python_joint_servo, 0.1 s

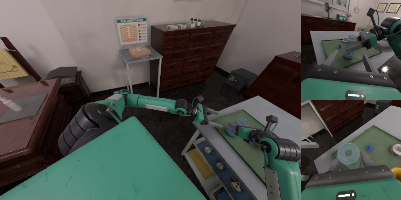R joints 32 14 -33 106 -150 70 4, 661 -15 83, 61 51 -60, 64 -77 0, 61. L joints 37 48 -56 116 -126 15 3, 590 74 111, 57 -81 -17, -82 -58 1, 80. Torso joints 565. Base. Camera 106 64 578, 44 55 -71, 78 -63 0
right.servo_j([0.558, 0.237, -0.580, 1.848, -2.622, 1.225, 0.063])
right.gripper.move(0.061)
left.servo_j([0.645, 0.841, -0.981, 2.019, -2.203, 0.260, 0.058])
left.gripper.move(0.080)
torso.move(0.565)
base.move(0.000, 0.000, 0.000)

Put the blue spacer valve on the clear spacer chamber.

right.servo_j([0.559, 0.238, -0.579, 1.849, -2.622, 1.227, 0.063])
right.gripper.move(0.066)
